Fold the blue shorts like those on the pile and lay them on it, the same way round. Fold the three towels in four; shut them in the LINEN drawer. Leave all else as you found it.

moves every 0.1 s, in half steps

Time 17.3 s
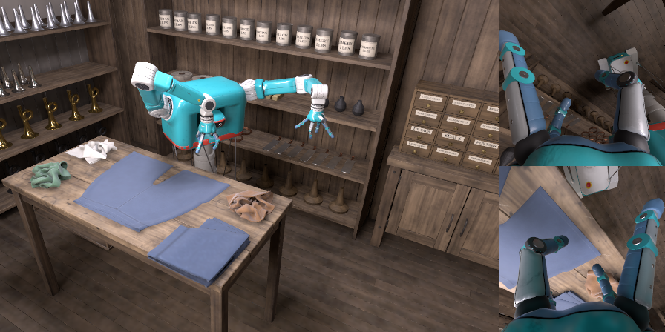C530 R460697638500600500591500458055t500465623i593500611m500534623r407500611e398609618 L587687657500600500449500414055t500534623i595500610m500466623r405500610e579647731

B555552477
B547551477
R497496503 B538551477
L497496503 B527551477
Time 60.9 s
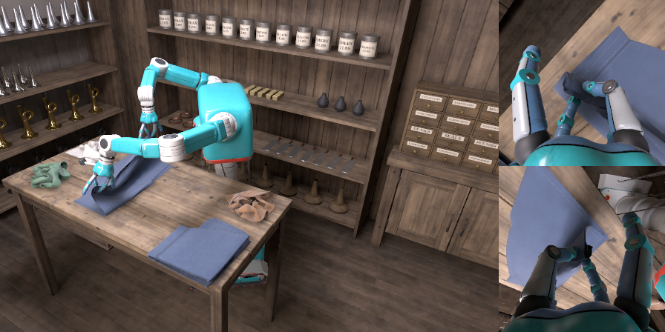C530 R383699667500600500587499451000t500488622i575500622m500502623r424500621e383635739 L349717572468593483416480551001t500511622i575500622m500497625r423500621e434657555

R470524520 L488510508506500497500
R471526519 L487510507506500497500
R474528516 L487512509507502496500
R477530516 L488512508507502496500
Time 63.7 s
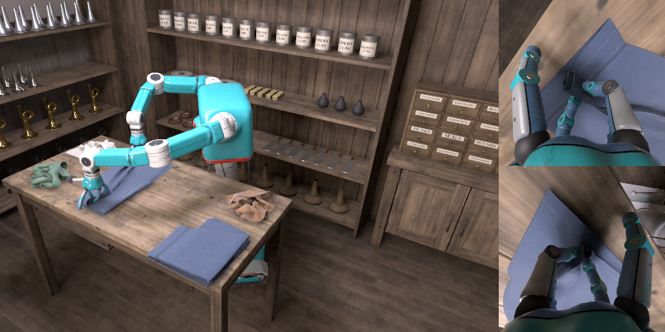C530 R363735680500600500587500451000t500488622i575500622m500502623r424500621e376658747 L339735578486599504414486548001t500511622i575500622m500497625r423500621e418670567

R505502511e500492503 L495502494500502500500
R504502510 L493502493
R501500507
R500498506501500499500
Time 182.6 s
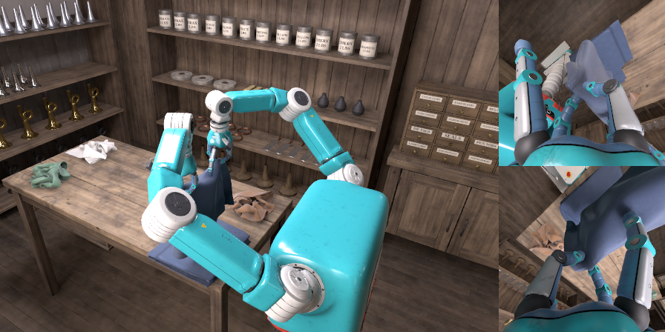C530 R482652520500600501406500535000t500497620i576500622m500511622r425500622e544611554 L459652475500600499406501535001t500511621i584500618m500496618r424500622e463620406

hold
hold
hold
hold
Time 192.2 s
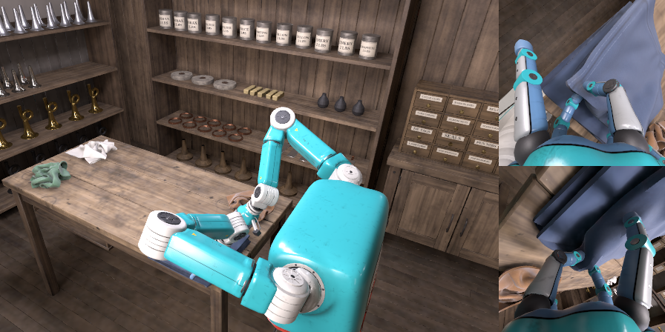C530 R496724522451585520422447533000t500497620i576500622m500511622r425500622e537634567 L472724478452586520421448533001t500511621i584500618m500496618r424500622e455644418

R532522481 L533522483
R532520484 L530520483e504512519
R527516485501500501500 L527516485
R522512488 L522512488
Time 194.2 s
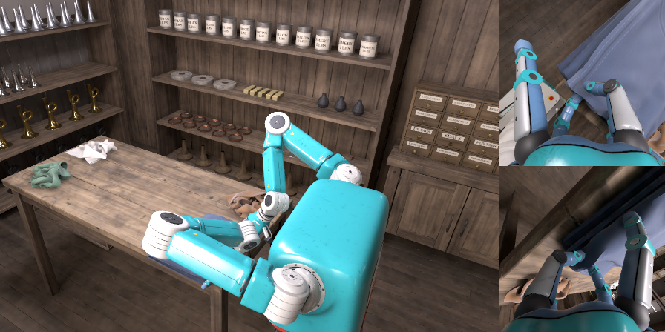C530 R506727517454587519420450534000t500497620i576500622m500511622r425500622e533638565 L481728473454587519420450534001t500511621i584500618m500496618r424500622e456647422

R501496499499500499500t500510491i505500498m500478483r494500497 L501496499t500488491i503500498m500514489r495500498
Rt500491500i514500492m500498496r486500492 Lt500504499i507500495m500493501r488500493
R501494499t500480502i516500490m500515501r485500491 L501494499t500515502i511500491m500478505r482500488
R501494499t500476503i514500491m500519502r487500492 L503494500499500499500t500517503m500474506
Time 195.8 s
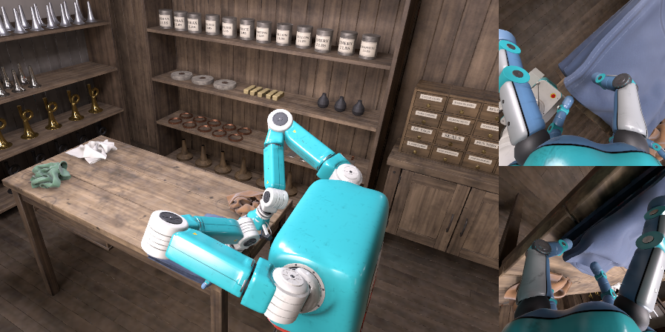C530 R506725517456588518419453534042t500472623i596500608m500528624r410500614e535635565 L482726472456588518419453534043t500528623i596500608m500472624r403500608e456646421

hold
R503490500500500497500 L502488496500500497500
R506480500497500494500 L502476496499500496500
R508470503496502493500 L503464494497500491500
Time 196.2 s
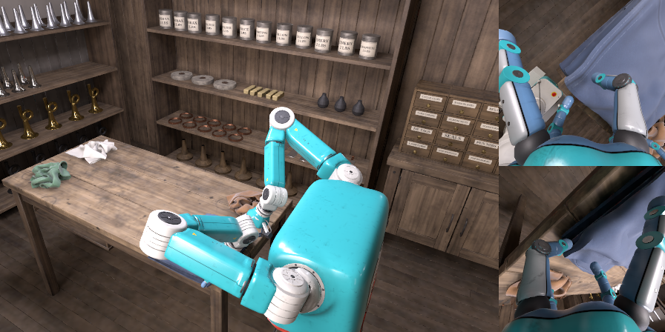C530 R506723517459590517417456535042t500472623i596500608m500528624r410500614e536634566 L482723472459589517418455535042t500528623i596500608m500472624r403500608e455645419

R508460509496502490500 L500454494496500490500e501466472
R505452511496500487500 L494446497495500489500e501462466
R504448516495500486500 L487438501495500489500e503462462
R499448520495500486500 L481438506496500487500e503468462
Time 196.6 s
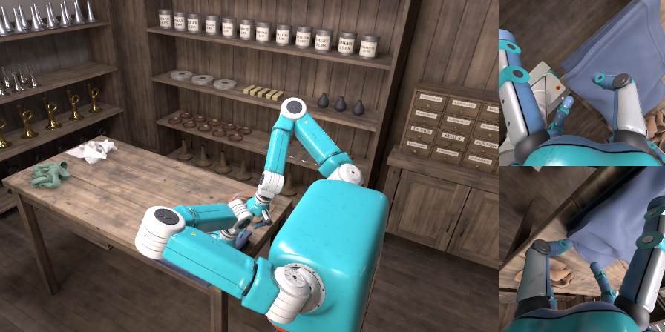C530 R508713520468594514414465536042t500472623i596500608m500528624r410500614e546625569 L480711472467593514414464536042t500528623i596500608m500472624r403500608e455637412

R495448521495500486500 L476442512495500489500
R492448524495500486500 L470444515496500490500
R489450527493500484500 L468444516497500491500
R489450527492500486500 L470446515496500493500
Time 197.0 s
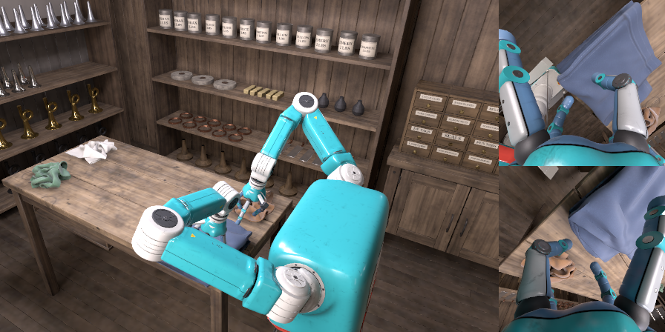C530 R506702525479597509410477538042t500472623i596500608m500528624r410500614e556621573 L474700475474596512412471537042t500528623i596500608m500472624r403500608e456632406

R489450527495500486500 L470446515495500491500
R491452528495500486500 L468446516496500490500
R489452527495500486500e518492502 L467444515497500491500
R489452527495502486500 L468444516497500491500
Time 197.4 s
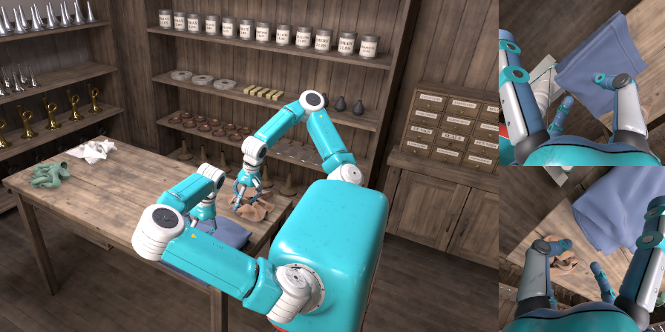C530 R504692531489599505408488539042t500472623i596500608m500528624r410500614e561620575 L467688478481598509410479538042t500528623i596500608m500472624r403500608e457630404

R489452527495500486500 L471446516496500493500
R491456525495500486500 L474452513496500493500
R492462521495500489500 L477458511496500493500
R494470514497500491500 L483466508497500494500
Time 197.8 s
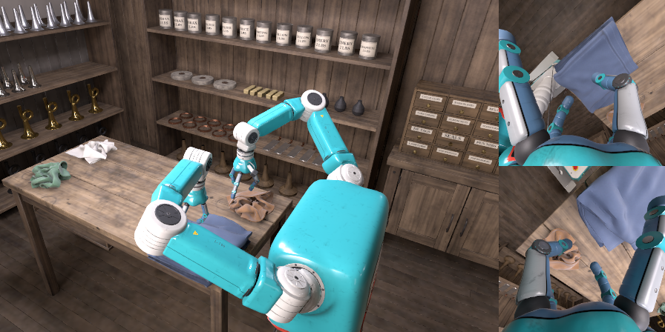C530 R502684536499600500408499539042t500472623i596500608m500528624r410500614e562620575 L461679481487599506409485539042t500528623i596500608m500472624r403500608e458628406

R498480510497500494500 L490476507
R500488506 L497486503
L500494500
hold
hold
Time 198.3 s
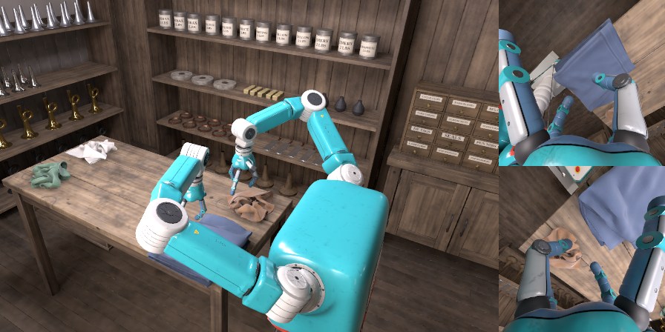C530 R501682537500600499408501539042t500472623i596500608m500528624r410500614e562620575 L460677482487599506409486539042t500528623i596500608m500472624r403500608e458628407

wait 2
R500498497
hold
R501498499
hold
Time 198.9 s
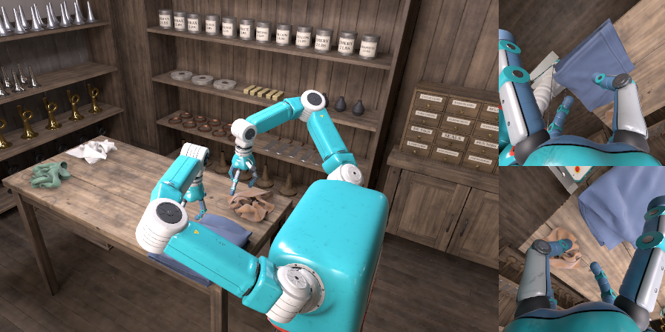C530 R501682536500600499408501539042t500472623i596500608m500528624r410500614e562620575 L460677482487599506409486539042t500528623i596500608m500472624r403500608e458628407

hold
R490494493501496499500 L499496490499504496500
R476490487503490500500 L495494480497508494500
R460486480501482501500 L491492470496514493500
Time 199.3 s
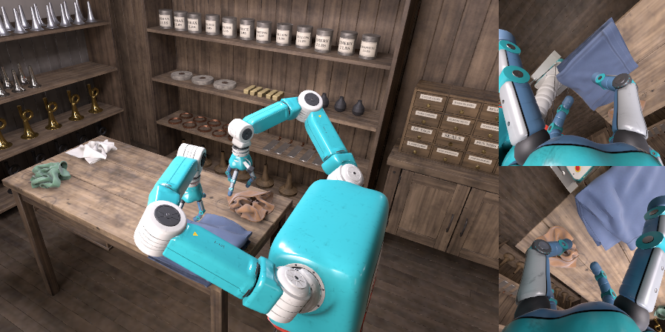C530 R497681535500600500406500534042t500472623i596500608m500528624r410500614e559619573 L459676479490599505410489543042t500528623i596500608m500472624r403500608e458628405

R451484477500478500500 L490490463493520490500
R448484474500476500500e451498469 L488490461493522490500
R447482473501476501500 L488490461493520490500
R457484477501480501500 L493490466495516491500
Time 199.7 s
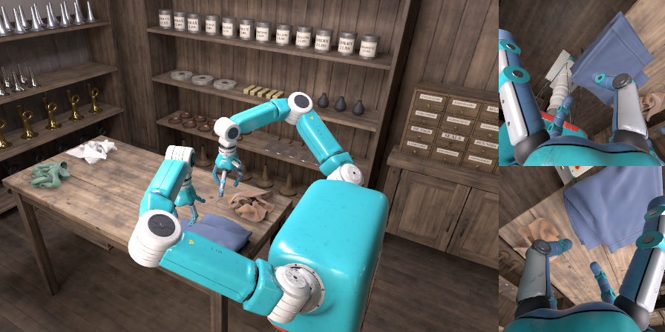C530 R486678529500600501401500517042t500472623i596500608m500528624r410500614e549619567 L457675471498600501417498556042t500528623i596500608m500472624r403500608e456630399

R471488486500486500500 L497494476496512493500
R486492494 L498496489
R497496497
hold
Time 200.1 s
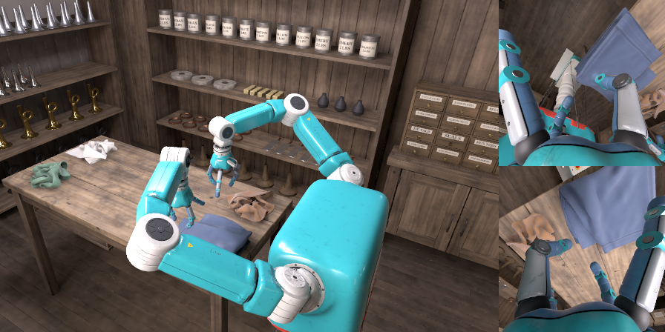C530 R483677528501600500401501512042t500472623i596500608m500528624r410500614e545620565 L456674469501600500420501559042t500528623i596500608m500472624r403500608e456631397

hold
B500500498
B498500492
B495500483
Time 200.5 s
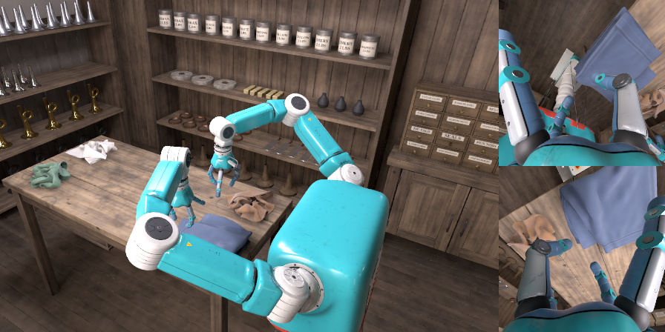C530 R484677529501600500401501514042t500472623i596500608m500528624r410500614e547620564 L456675470501600500420501560042t500528623i596500608m500472624r403500608e456631397

B492500474
R506496500 B489499465
L503496500 B486498457
B484497448
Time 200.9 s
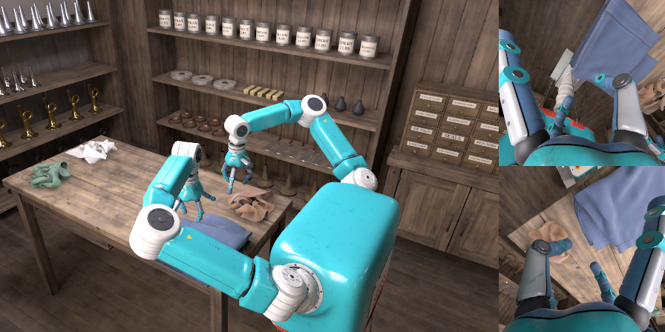C530 R497677533501600500403500524042t500472623i596500608m500528624r410500614e561620563 L463674478500600500427501568042t500528623i596500608m500472624r403500608e455631405

L503498500 B483496439
B481494430
R501498501 L501498501500502500500 B479493420
B478492407
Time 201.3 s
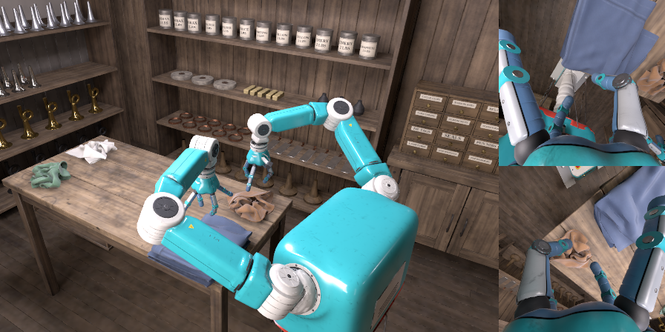C530 R518677537501600500408500539042t500472623i596500608m500528624r410500614e584620557 L476674488501600500439500579042t500528623i596500608m500472624r403500608e456631417

B477491397
R501498501 L501498501 B476489393
B477487392
L500498500 B477485390
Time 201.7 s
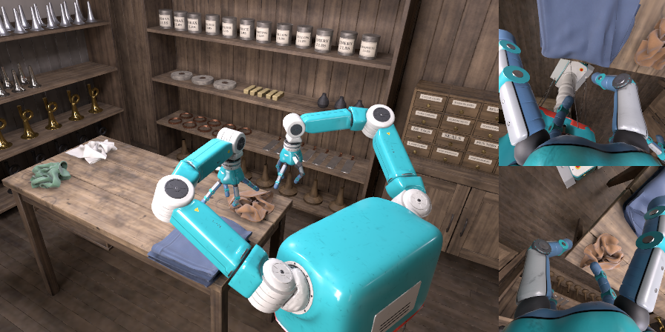C530 R548677539501600500420500559042t500472623i596500608m500528624r410500614e616620543 L495674501500600500459500591042t500528623i596500608m500472624r403500608e459631436

B478482392
R500498500 B479480394
B480478396
B482476400
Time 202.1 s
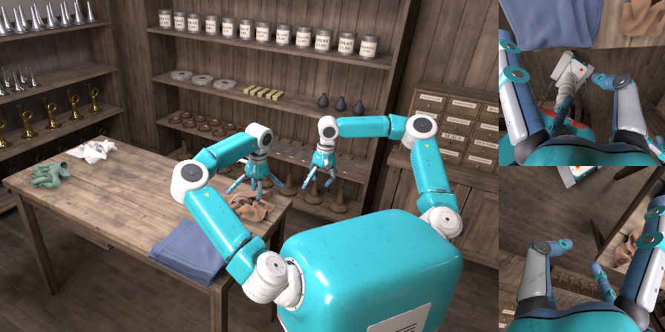C530 R576677536501600500435500576042t500472623i596500608m500528624r410500614e643620524 L516674510500600500481500598042t500528623i596500608m500472624r403500608e466631455

R500498500 B482474404
B483473409
B485470417
B487468424
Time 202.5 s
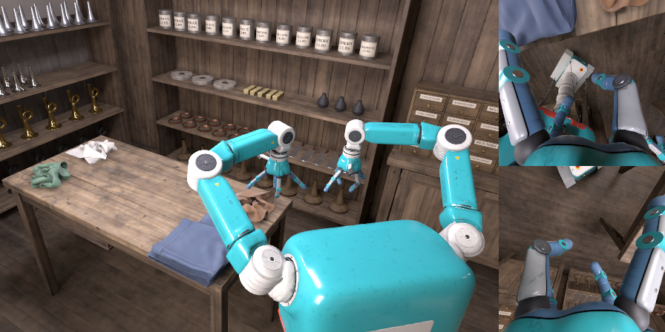C530 R596677529501600500449500586042t500472623i596500608m500528624r410500614e661620504 L532674514500600500498500600042t500528623i596500608m500472624r403500608e474631470

B489467430
B491465440
R499498501 L500498500 B493464452
B496463464
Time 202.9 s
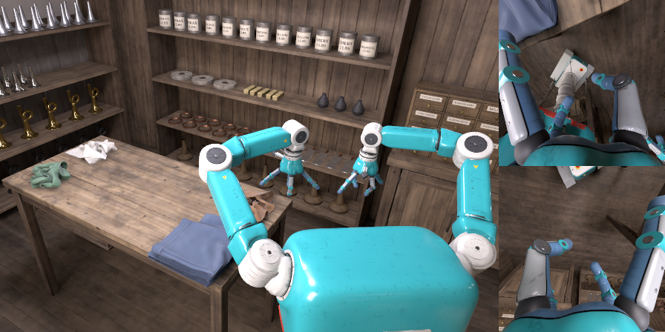C530 R608677524501600500460500592042t500472623i596500608m500528624r410500614e671620491 L544674517500600500510500599042t500528623i596500608m500472624r403500608e481631480

L499498499 B500461478
B507460490
L499500501500498500500 B518459496
R496498501500498500500 B530458489
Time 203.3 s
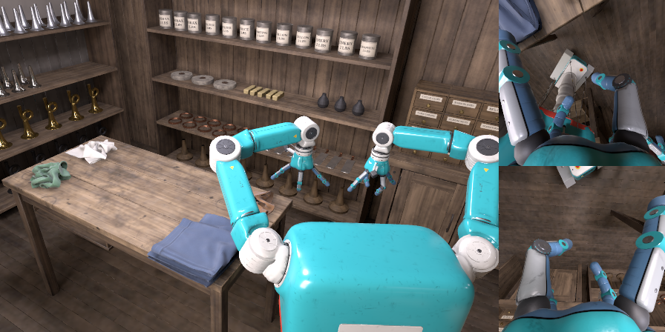C530 R619677528501600500469500595042t500472623i596500608m500528624r410500614e678620487 L553674527500600500519500598042t500528623i596500608m500472624r403500608e487631494

B541458475
B549457464
L501498501 B557456456
R501500501500502500500 B563455451
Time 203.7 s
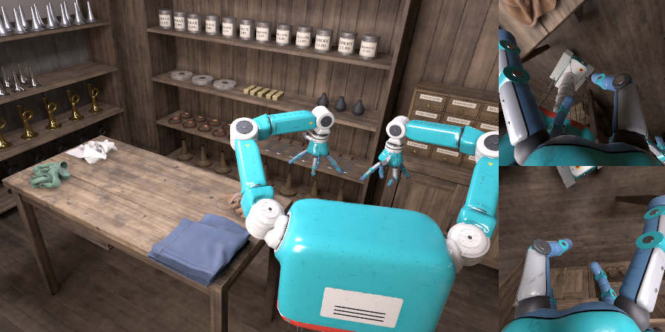C530 R638677544501600500485500599042t500472623i596500608m500528624r410500614e688620494 L573674554500600500535500594042t500528623i596500608m500472624r403500608e501631530

L503498503 B566454448
B565453448
B563452453
B559450460
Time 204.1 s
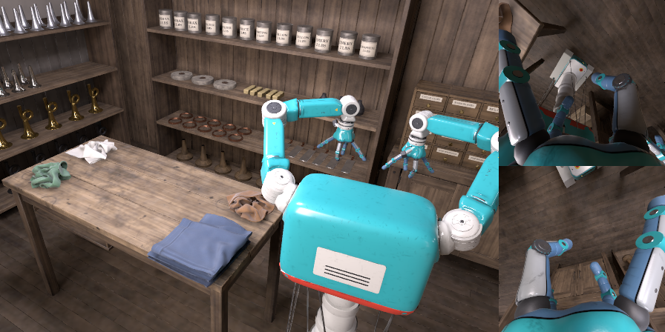C530 R665677560501600500507500600042t500472623i596500608m500528624r410500614e704620500 L605674584500600500554500584042t500528623i596500608m500472624r403500608e529631576

L501498499 B551449467
B541448478
B530446491
R496494496 L495494494 B518445504
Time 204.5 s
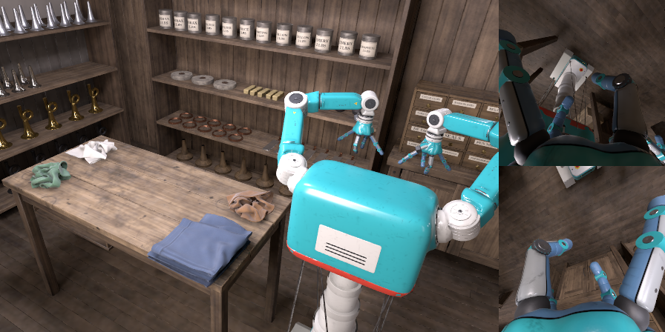C530 R683677568500600500519500598042t500472623i596500608m500528624r410500614e714620503 L626675599500600499565501576042t500528623i596500608m500472624r403500608e552631603

B507444515
B508444522
R493496496500498500500 B519445515
B535446514
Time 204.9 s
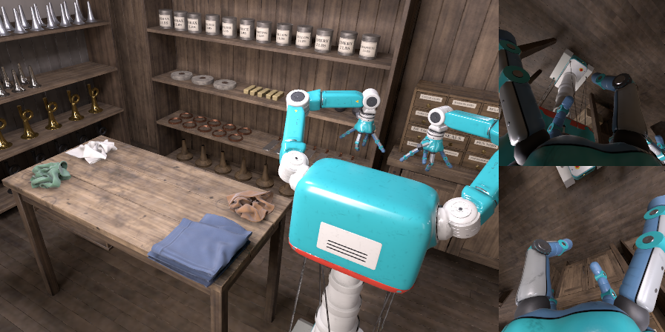C530 R686676572501600501519499598042t500472623i596500608m500528624r410500614e718620507 L629673603500600500565500576042t500528623i596500608m500472624r403500608e556631608

B547447519
B554448521
B557449522
R499496496 L497494494 B555450523
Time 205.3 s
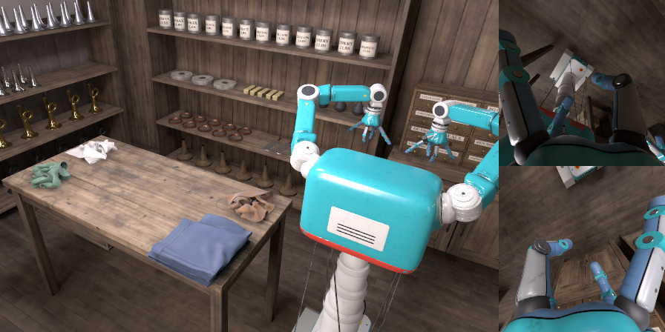C530 R699677593500600500519500598042t500472623i596500608m500528624r410500614e729620526 L642674624500600500565500576042t500528623i596500608m500472624r403500608e569631628

R500498500 B550451523
B540451523
R495494494501500499500 B527452524
hold
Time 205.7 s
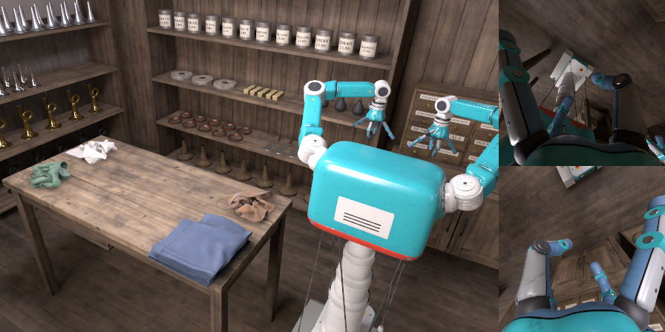C530 R706677606500600500519500598042t500472623i596500608m500528624r410500614e738620540 L649674637500600499565501576042t500528623i596500608m500472624r403500608e577631642

hold
hold
hold
R510500499 L509500497
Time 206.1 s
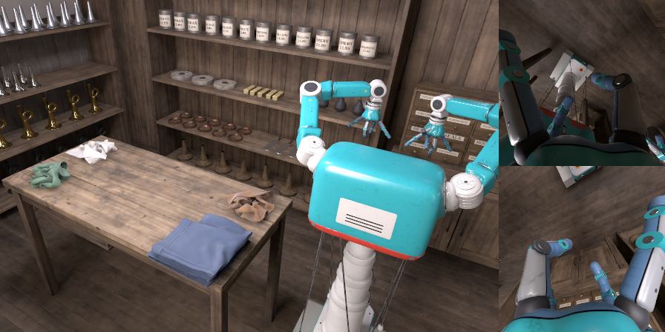C530 R704677608500600500516500599042t500472623i596500608m500528624r410500614e738620545 L646674637500600500562500578042t500528623i596500608m500472624r403500608e573631640

hold
R494496497
hold
hold
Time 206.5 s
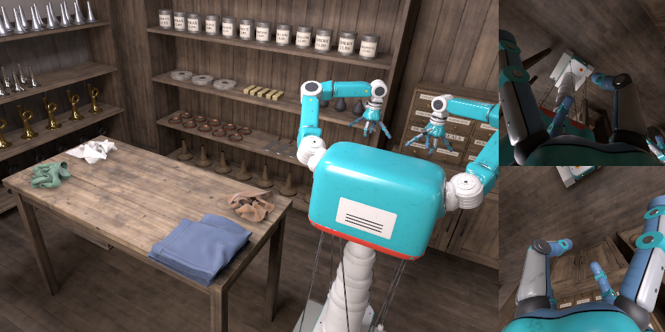C530 R704677609500600500515500599042t500472623i596500608m500528624r410500614e738620545 L645674638500600500562500579042t500528623i596500608m500472624r403500608e573631641

hold
B500500499
B503500501
B506500506
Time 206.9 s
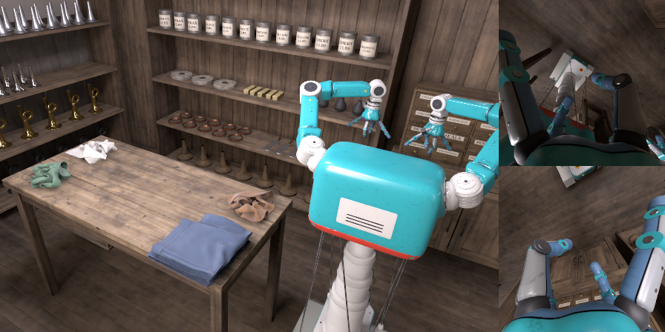C530 R704677610501600500515500599042t500472623i596500608m500528624r410500614e738620546 L645674638500600500562500579042t500528623i596500608m500472624r403500608e573631641

B510501513
B514501526
L497498500 B518502535
R499498501 B522503540
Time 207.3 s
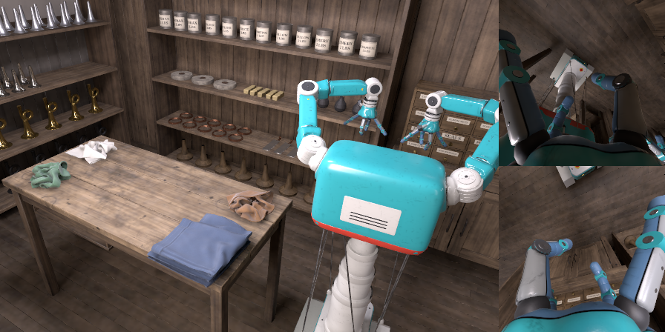C530 R701677621501600500508500600042t500472623i596500608m500528624r410500614e740620557 L641674645500600500556500583042t500528623i596500608m500472624r403500608e570631643

B526504544
R500500503 B530506547
B534507547
L499498501 B537509544
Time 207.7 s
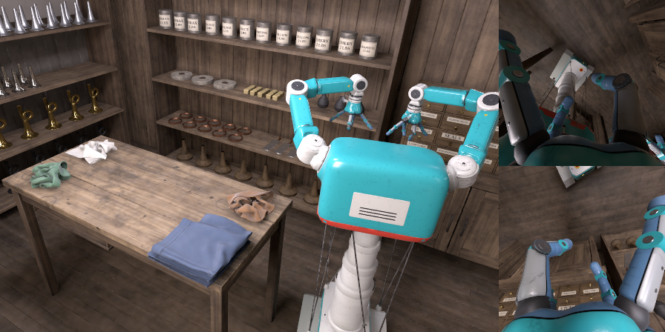C530 R690677645501600500490500600042t500472623i596500608m500528624r410500614e740620588 L627674658500600500540500592042t500528623i596500608m500472624r403500608e558631643

B540511543
R500498500 B543512545
B546514548
B548516552
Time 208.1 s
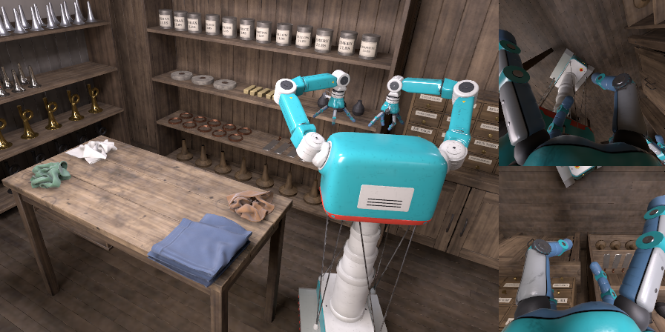C530 R674677674500600500470500595042t500472623i596500608m500528624r410500614e734620627 L609674674500600500521500598042t500528623i596500608m500472624r403500608e545631645

R499498501 L497498500 B551518555
B554520556
B556522558
B558524562
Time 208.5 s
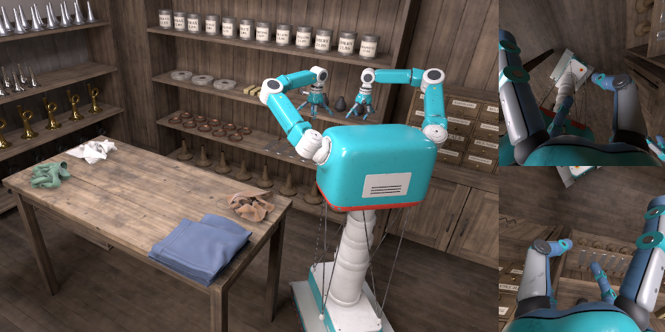C530 R648677703500600500449500586042t500472623i596500608m500528624r410500614e718620670 L585674687500600500498500600042t500528623i596500608m500472624r403500608e529631644

R497498500 B558525562
L499498499 B559527562
B558529562
B559531561
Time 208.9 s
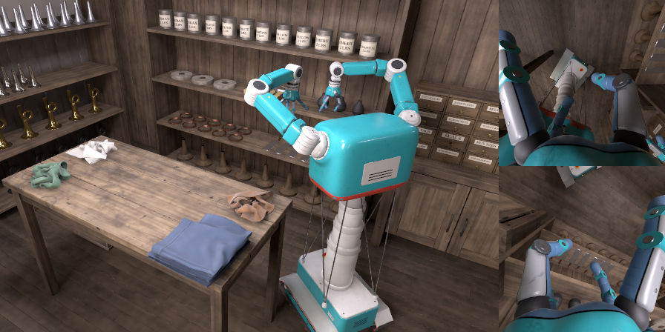C530 R613677727500600501429500570042t500472623i596500608m500528624r410500614e689620713 L556674696500600500473500596042t500528623i596500608m500472624r403500608e513631640

B558533560
B556535560
R499498499 B555537559
B554540555
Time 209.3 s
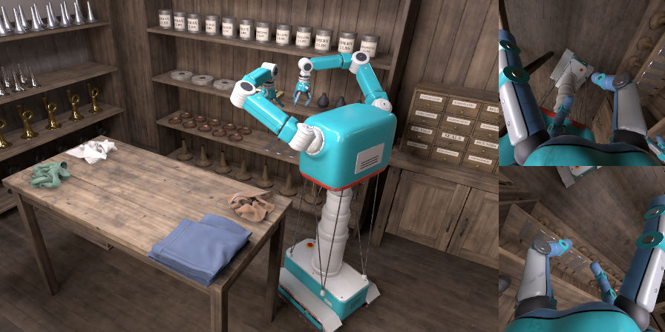C530 R575677742500600501414500551042t500472623i596500608m500528624r410500614e652620747 L526674699500600500450500587042t500528623i596500608m500472624r403500608e498631634

B551541553
B548543550
B546545545
B544547541
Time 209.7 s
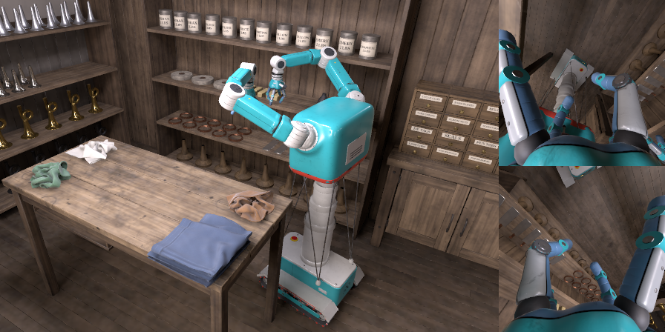C530 R539677748500600501405500532042t500472623i596500608m500528624r410500614e612620769 L501674695500600500433500575042t500528623i596500608m500472624r403500608e487631626

B540549539
B536550534
B532552527
B529554522
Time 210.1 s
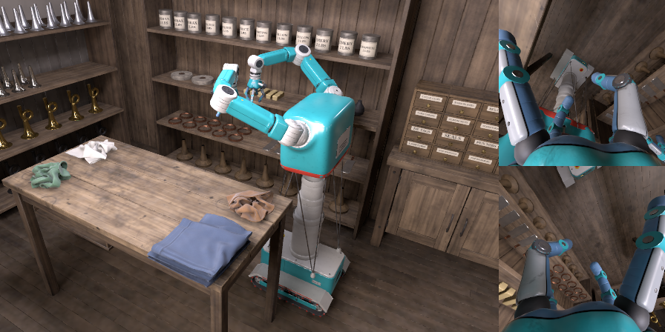C530 R511677748500600500401500516042t500472623i596500608m500528624r410500614e578620781 L481674690500600500422500563042t500528623i596500608m500472624r403500608e478631618

B524555517
B520556512
B517558505
B514559499
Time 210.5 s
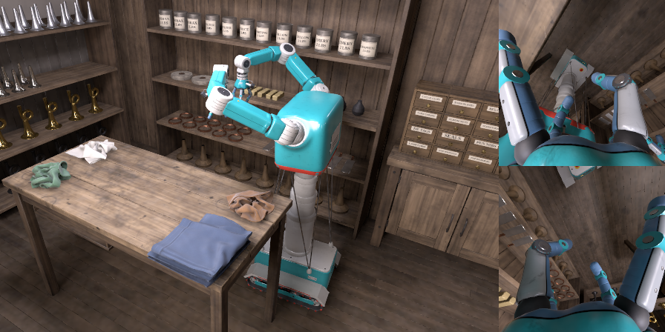C530 R494677745500600500400500507042t500472623i596500608m500528624r410500614e556620785 L471675685500600500416500555042t500528623i596500608m500472624r403500608e475631613

L503496500 B510560493
R504496499 B506561487
R507496499 B505561482
R507496504 B509559499
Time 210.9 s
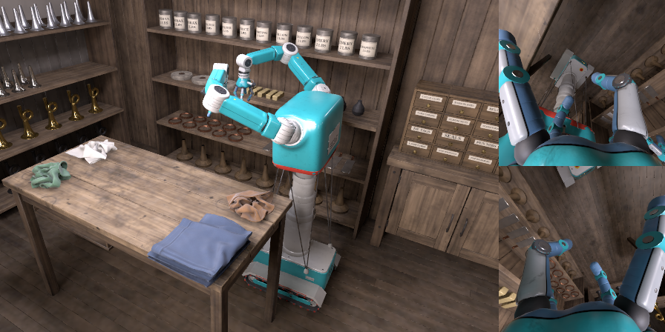C530 R497677749499600500401499510042t500472623i596500608m500528624r410500614e560620786 L472674689500600499419500558042t500528623i596500608m500472624r403500608e470631618

B519558521
B534557495
B544554478
B552553477
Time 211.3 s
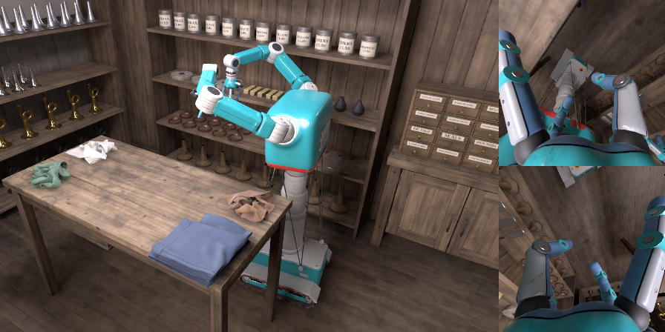C530 R479677749500600500400500504042t500472623i596500608m500528624r410500614e540620788 L457674688500600500415500553042t500528623i596500608m500472624r403500608e464631614

R502496496 B559552477
L496500496 B565551477
B570550478
B573549478
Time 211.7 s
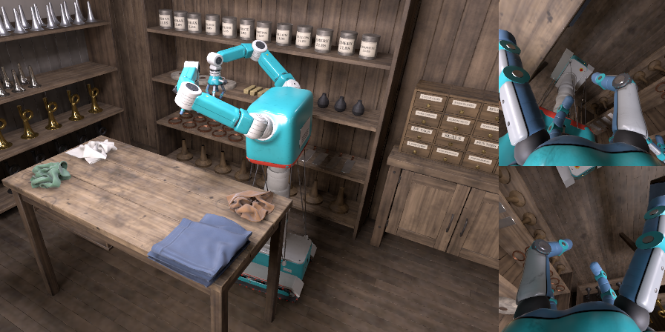C530 R454677758500600500400500504042t500472623i596500608m500528624r410500614e517620798 L432674697500600500415500553042t500528623i596500608m500472624r403500608e440631623

B573548478
B571547477
B569546477
B564545477
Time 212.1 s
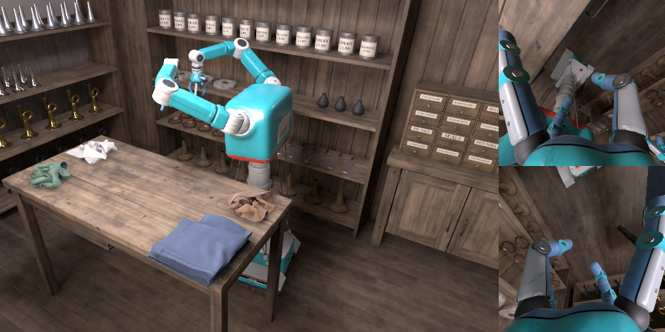C530 R428677768500600500400500504042t500472623i596500608m500528624r410500614e490620809 L406674707500600500415500553042t500528623i596500608m500472624r403500608e414631634

B557544477
R504496499 B549543477
B539543477
B529543477
